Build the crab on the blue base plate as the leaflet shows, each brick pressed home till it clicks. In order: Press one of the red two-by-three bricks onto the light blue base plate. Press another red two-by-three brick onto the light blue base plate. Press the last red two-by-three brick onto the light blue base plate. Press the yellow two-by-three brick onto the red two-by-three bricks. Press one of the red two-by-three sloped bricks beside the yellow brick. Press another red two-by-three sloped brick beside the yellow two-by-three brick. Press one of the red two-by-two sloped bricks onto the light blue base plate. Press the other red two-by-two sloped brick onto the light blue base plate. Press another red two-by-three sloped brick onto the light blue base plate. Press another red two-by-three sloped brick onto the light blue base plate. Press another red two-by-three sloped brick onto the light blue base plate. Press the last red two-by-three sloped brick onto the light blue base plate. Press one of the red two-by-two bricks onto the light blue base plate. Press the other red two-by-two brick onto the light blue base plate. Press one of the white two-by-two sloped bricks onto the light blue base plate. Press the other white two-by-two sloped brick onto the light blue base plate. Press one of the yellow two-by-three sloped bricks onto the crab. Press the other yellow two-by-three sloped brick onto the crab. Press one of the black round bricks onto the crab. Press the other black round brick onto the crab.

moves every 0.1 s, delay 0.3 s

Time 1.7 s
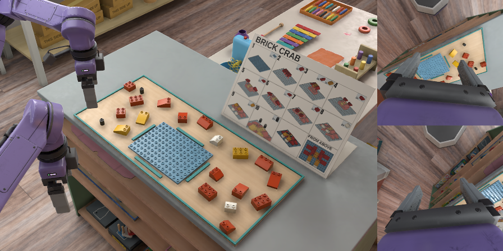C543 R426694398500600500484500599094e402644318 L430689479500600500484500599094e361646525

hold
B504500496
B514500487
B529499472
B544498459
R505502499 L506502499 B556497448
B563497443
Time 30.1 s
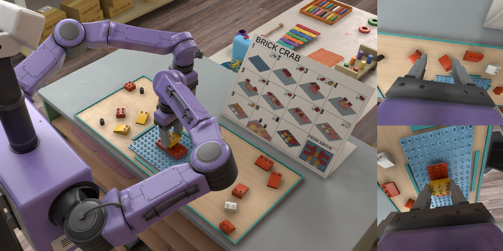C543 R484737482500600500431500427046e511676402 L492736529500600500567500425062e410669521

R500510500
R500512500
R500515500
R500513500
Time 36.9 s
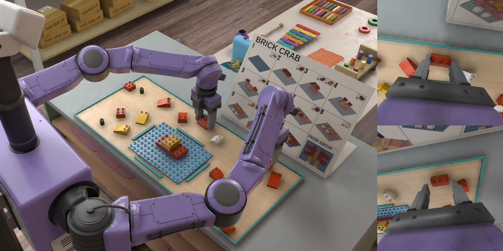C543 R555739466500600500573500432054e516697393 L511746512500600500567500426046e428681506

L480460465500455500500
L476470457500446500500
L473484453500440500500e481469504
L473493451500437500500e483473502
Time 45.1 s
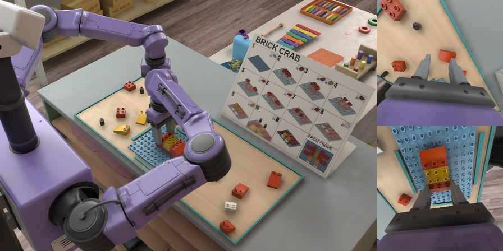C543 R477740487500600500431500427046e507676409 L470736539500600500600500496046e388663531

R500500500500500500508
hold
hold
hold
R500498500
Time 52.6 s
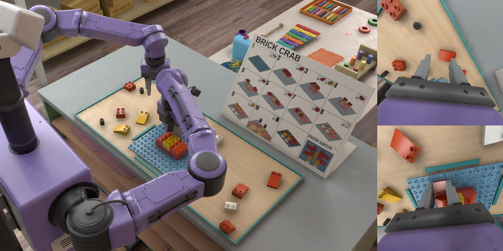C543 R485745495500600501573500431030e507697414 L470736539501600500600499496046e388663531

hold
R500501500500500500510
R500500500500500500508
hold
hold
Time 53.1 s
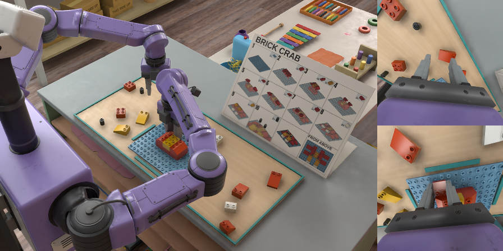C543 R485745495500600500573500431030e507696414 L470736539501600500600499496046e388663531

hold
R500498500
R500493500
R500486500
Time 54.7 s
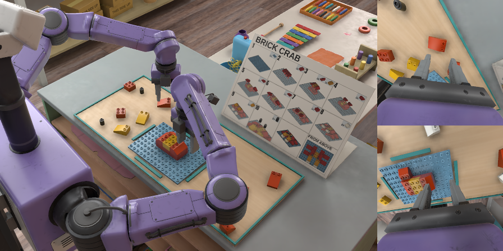C543 R498731467500600501569501428046e517689389 L479736530499600500600501496046e397663527

R537513418499504500500
R537514418499504500500
R535512422499504500500
R532510430499504500500 L500500500
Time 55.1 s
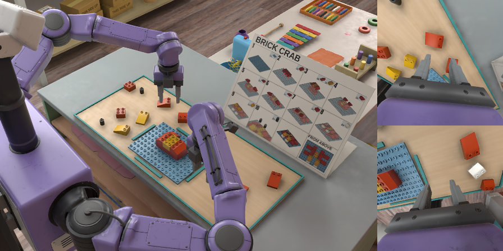C543 R509734442500600501566501425046e517693362 L481736529500600500600500496046e399663526

R525507443
R518505459499502500500
R511503475
R505502488499501500500
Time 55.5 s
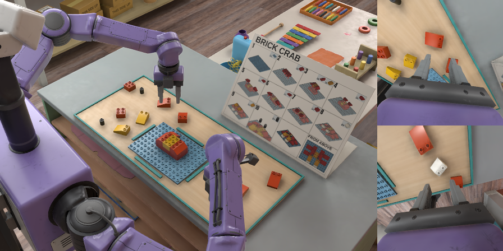C543 R519738418500600501562501422046e507694337 L481736529500600500600500496046e399663526

hold
hold
R500500500
L500500500
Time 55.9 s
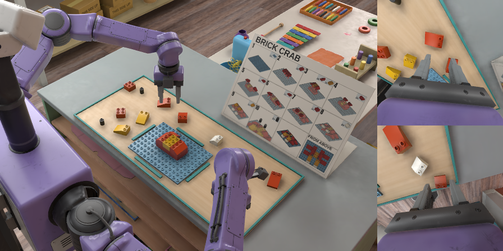C543 R523739410500600501561501421046e501694329 L481736529500600500600500496046e399663526

R500501500
R501505501500501500500
R501511501500502500500
R501515501
R501517500
R500515500500501500500
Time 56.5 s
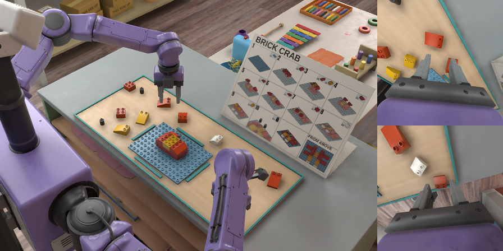C543 R523740410500600500561500421046e501694329 L481736529500600500600500496046e399663526

R500512500
R500508500
hold
hold
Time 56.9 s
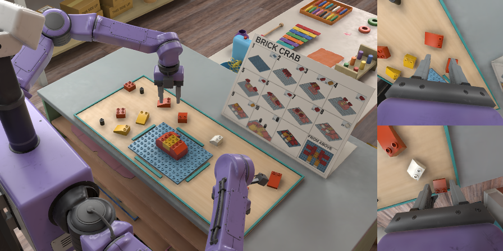C543 R523745410500600500559500420046e501695329 L481736529500600500600500496046e399663526

hold
hold
R500500500500500500460
R500500500500500500460
R500500500500500500465
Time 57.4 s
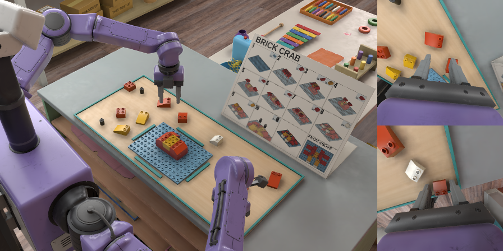C543 R523746410500600500559500419046e501695329 L481736529500600500600500496046e399663526

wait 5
R498492504
R496483510500499500500
R491468524500498500500
R486458538500497500500
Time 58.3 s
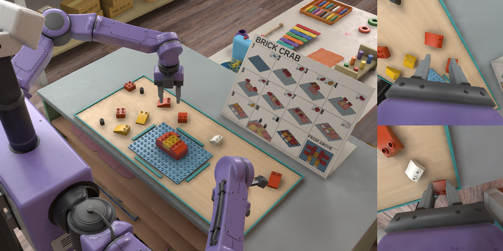C543 R523746410500600500559500419030e501695329 L481736529500600500600500496046e399663526

R480460555500496500500e532495553
R476470566500496500500
R473484572500495500500
R471493575500495500500
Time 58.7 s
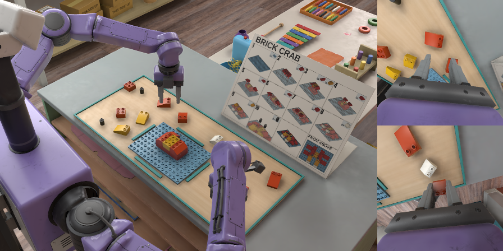C543 R521737417500600500561500421030e505694334 L481736529500600501600500496046e399663526

R471498575500495500500e518496577
R471500576501495500500
R471501576501495500500
R472501576501495500500
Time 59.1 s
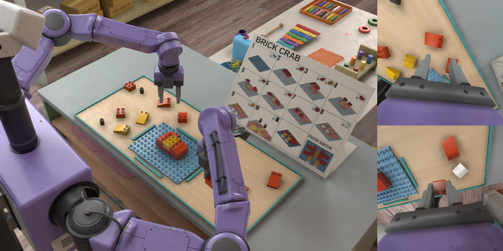C543 R513731439500600499565499424030e515692354 L481736529500600501600500496046e399663526

R472501574501495500500e492498574
R474500570501495500500e487502570
R478501559
R483502546501497500500
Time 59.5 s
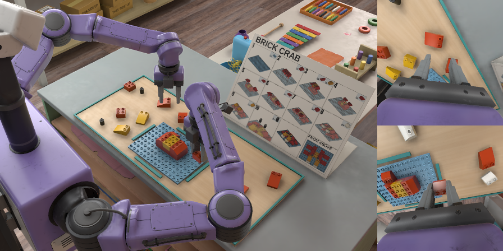C543 R504731463500600499569499428030e518690379 L481736529500600501600500496046e399663526

R489505529
R495508516
hold
hold
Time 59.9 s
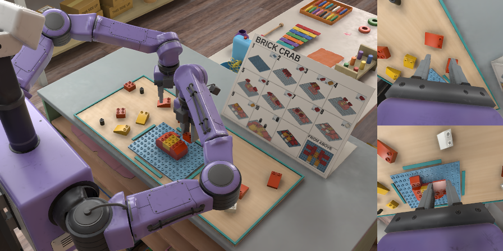C543 R498731482500600499572499431030e514690400 L481736529500600500600500496046e399663526

hold
hold
R500508500
R500517500501499499500
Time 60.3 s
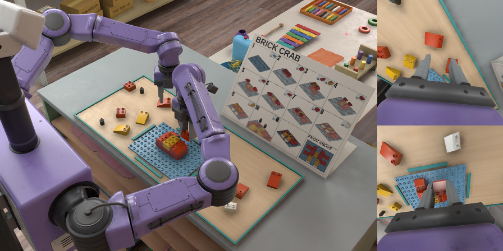C543 R497733484500600500572500431030e513691403 L481736529500600500600500496046e399663526

R500524500
R500526499
R499521499500500500500e501514497
R499516498e500513500
R499510499e500508500
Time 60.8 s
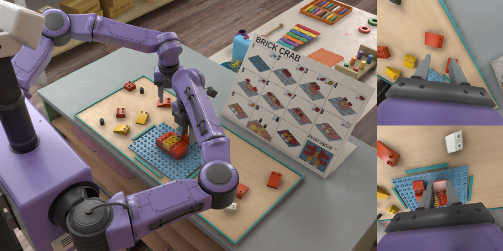C543 R497738484500600500573500431030e513693403 L481736529500600500600500496046e399663526

R499508499e500505500
R499508500e500506499
R500509500
R500510501
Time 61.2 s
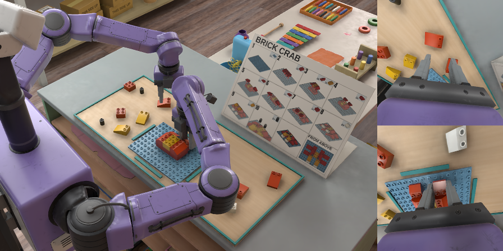C543 R497743484500600500573500431030e513697402 L481736529500600500600500496046e399663526

R500512500
R500506500
R500502500
R500501500
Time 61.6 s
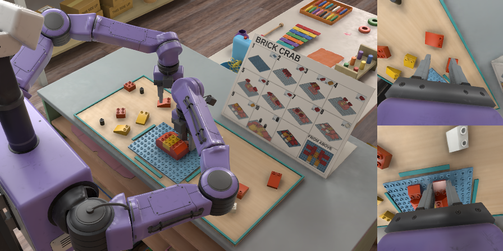C543 R496745484500600500573500431030e513699402 L481736529500600501600500496046e399663526

hold
hold
hold
R500501500500500500510
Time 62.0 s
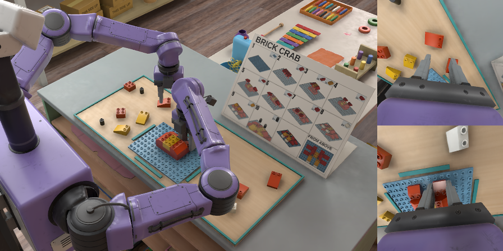C543 R496745484500600500573500431030e513698402 L481736529500600500600500496046e399663526

R500500500500500500508
hold
hold
R500499500
R500498500
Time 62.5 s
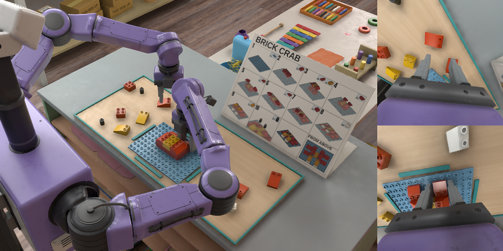C543 R496745484500600500573500431038e513699402 L481736529500600500600500496046e399663526

R500494500
R500487500
R502477499
R504467495
R511467487500499500500e504483489 L502500498
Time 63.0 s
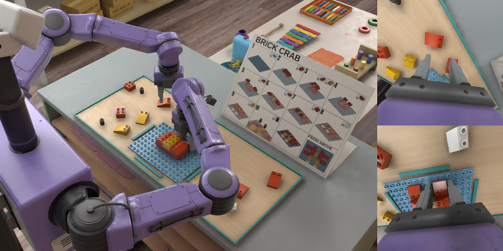C543 R496744484500600500573500431038e513698402 L481736529500600500600500496046e399663526

R520476476500497500500e508490477 L507502494
R531489464500496500500e512502462 L515504485
R541498453500494500500e513506452 L526507476
R547504445500494500508e513511443 L530508472
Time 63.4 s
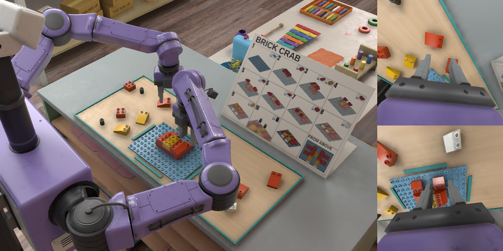C543 R498736483500600500573500431038e514693401 L481736529500600500600500496046e399663526

R549507441500494500500e509511440 L528507475
R550510440499494500500e505512439 L519505482e516505490
R549512440499494500500e500512441 Le509503494
R547512444499493500500e497510445
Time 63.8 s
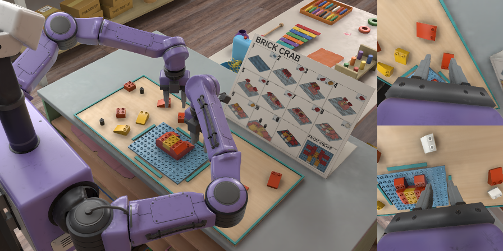C543 R508734470500600501576500435046e517694388 L487738523499600500600501496046e405665523

R543510449499494500500e495508453
R534508459499495500500e495505465
R524505471e495506475
R514503483e497503486
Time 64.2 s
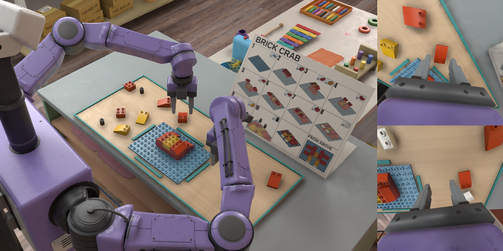C543 R524737451500600501580500441046e518698369 L492739519500600500600501496046e410666520

R507501492500499500500
hold
hold
hold
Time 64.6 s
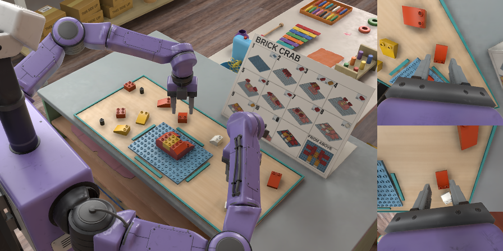C543 R533739440500600500583500444046e516699359 L492739519500600501600500496046e410666520

hold
L500505501
L500510501
L500515502
L500517501499500499500
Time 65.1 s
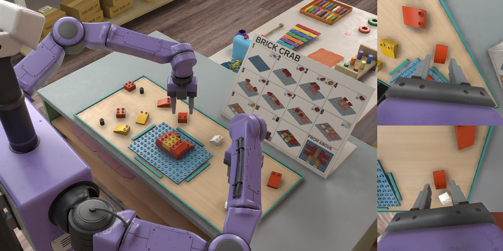C543 R533739439500600500583500445046e516700358 L492739519500600500600500496046e410666520

L500515501
L500512500
L500508500500500500500
hold
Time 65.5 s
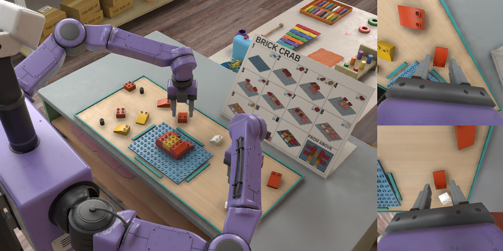C543 R533739439500600500583500445046e516700358 L492744519500600500600500496046e410668521

hold
L500501500
L500500500500500500460
L500500500500500500460
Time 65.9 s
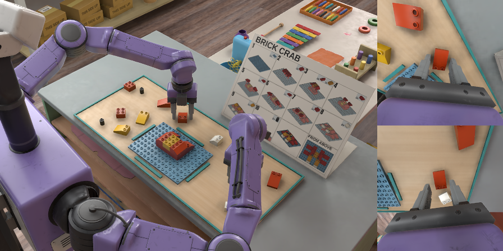C543 R533739439500600500583500445046e516700358 L492746519500600500600500496046e411670521

L500500500500500500465
hold
hold
hold
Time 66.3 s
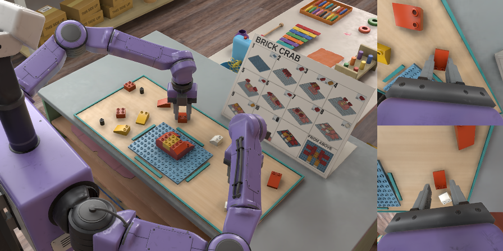C543 R533739439500600500583500445046e516700358 L492746519500600500600500496030e411670521

L498492497500497500500
L494483493500493500500
L488469484500482500500
L480461475500472500500
L473466465500460500500
L467477459500453500500
L467489458500451501500
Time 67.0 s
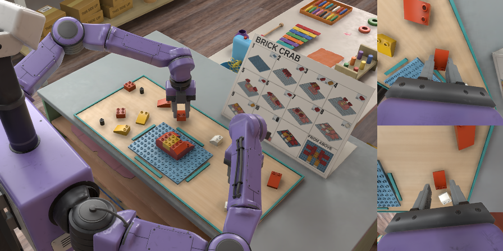C543 R533739439500600500583500445046e516700358 L490741516500600500600500507030e409667521

L470495462499456501500
L477499471499466501500
L484500481499477501500
L491501490
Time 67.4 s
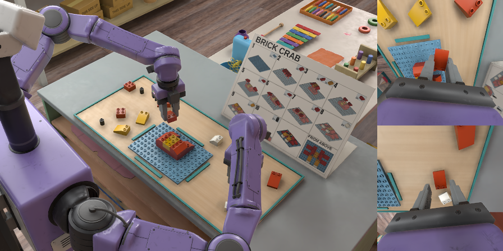C543 R533739439500600500583500445046e516700358 L480733505501600501585499552030e401658522

L496500495
L499500498500498500500
hold
hold
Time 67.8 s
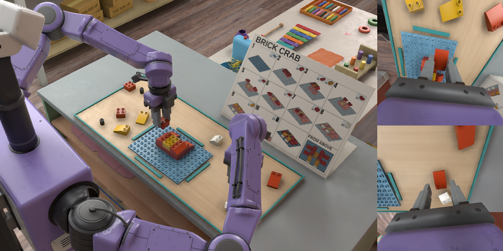C543 R533739439500600500583500445046e516700358 L475733498500600500569500572030e398656522

hold
R500505500500501500500 L499508500
R501511500 L499516500
R501516500 L499524500
R501517500 L501525500
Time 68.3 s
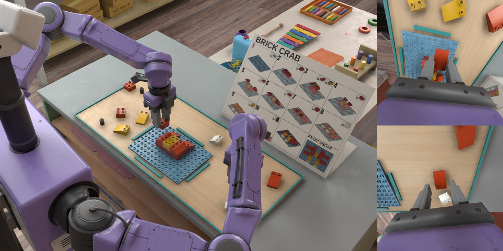C543 R533739439500600500583500445046e516700358 L475733498500600500568500573030e398655522

R500515500 L501521499
R500512500 L501515499
R500508500 L501510499
R500504500500500500460 L500508500
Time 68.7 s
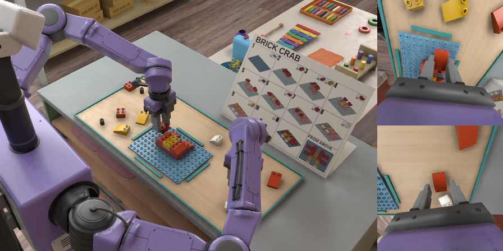C543 R534743439500600500583500444046e516701358 L475739498500600500568500573030e399658523

R500502500500501500460 L500509500
R500501500500501500469 L500511500
L500513500
L500515500
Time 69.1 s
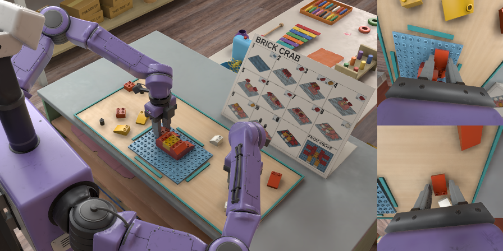C543 R534746439500600500583500444031e516702358 L475743498500600500569500573030e401660523

L500508500
L500502500
L500500500
hold
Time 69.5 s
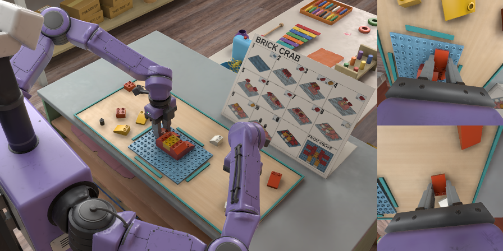C543 R533746439500600500582500443030e516702358 L475745498500600500569499573030e401660523

hold
hold
R498493503500503500500 L500500500500500500510
R494484507500509500500 L500499500500500500508
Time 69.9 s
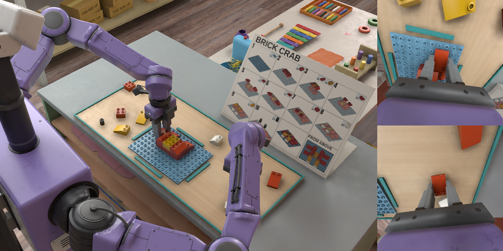C543 R533746439500600500582500443030e516702358 L475745498500600500569500573030e401660523

R486470515500521500500 L500498500
R476461524500533500500e506478524 L499496500
R467466533499547500500e505476531 L499490501e498499500
R460477540499557500500e505476537 L500484503500498500500e496491496
R456489544499563500500e503477540 L500479512500493500500
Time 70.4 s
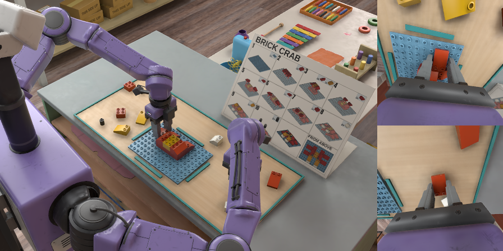C543 R532743441500600500578500437030e516700359 L475745498500600500569500573038e401660523

R454495546500566500500e500475543 L501479524500487500500
R454498546500567500500e497475545 L500486541500478500500
R455500546501566500500e494475546 L500494556500470500500
R459500542500561500500e492477542 L501500569500464500500
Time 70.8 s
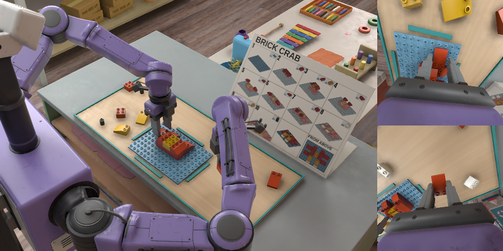C543 R521734453500600499533499406030e518692370 L475741499500600500567500574038e399658523

R463500537501553500500e491479537 L501503574500461500500
R473500527501540500500e492485528 L501504570500463500500
R482500518501527500500 L500504562500467500508
R491500509500515500500 L500504546501475500500
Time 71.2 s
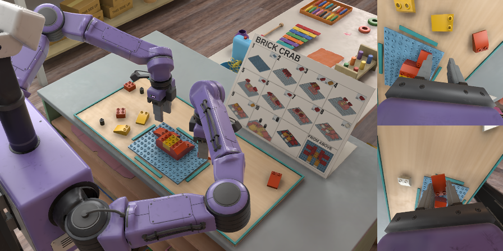C543 R507733467500600499464499407030e517685384 L476737514500600500544500590038e396658525

L500503531501483500500
hold
L500500507
L500500502500499500500
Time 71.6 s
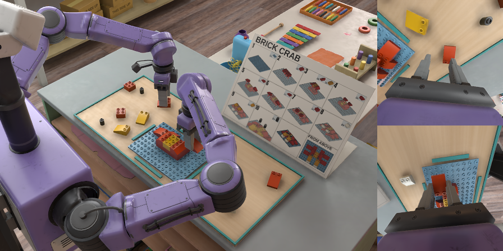C543 R500733474500600500433500426030e515680392 L476739534500600500508500600046e395662527

hold
hold
hold
hold
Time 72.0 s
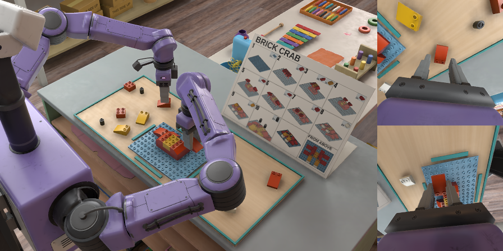C543 R500733475500600500431500427030e515680392 L476739538500600500501500600046e396663528

hold
R500508499 L500505500500501500500
R500515499 L499510500500502500500
R500523499 L499516500
R500524500 L500517500500502500500
R499520501 L500515500
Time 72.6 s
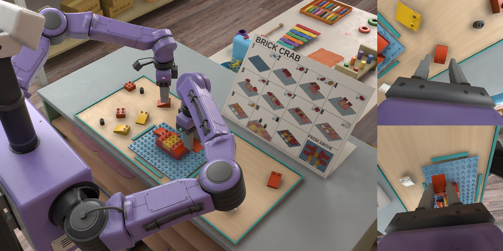C543 R500734475500600500431500427030e515680392 L476740538500600500501500600046e396663528

R499515501e502511500 L500512500
R499510501 L500508500
R499508501 L500505500500500500460
R500509500 L500502500500500500460
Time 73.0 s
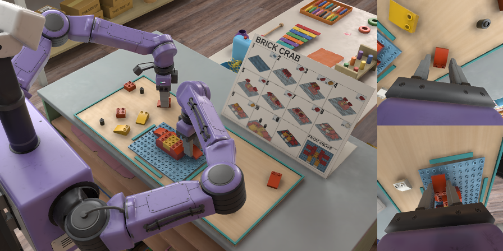C543 R500741475500600499431500427030e515683392 L476745538500600500503500600046e396665528

R500511500 L500501500500500500469
R500513500
R500515500
R500509500
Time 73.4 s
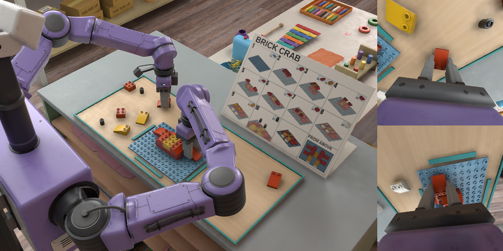C543 R500744475500600500431500427030e516686393 L476746538500600500503500600030e397666529

R500502500
R500500500
hold
hold
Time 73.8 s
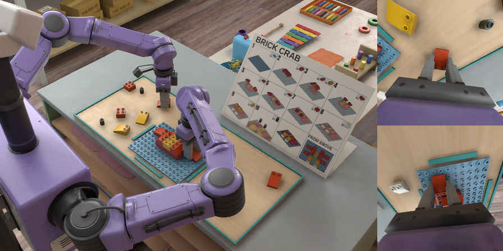C543 R500745475500600500431500427030e516686393 L476746538500600500503500600030e397666529

hold
R500500500500500500510
R500500500500500500508
L500499501
R500499500 L500493500
